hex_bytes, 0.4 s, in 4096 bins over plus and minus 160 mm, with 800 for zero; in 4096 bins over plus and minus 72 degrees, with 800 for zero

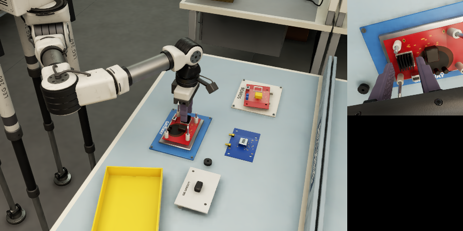R 45 785 966, 0 100 0, -34 0 -94, 37. Base. Camera 837, 0 63 77, 100 -1 0

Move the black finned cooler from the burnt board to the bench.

806800880800800800A9F800800800
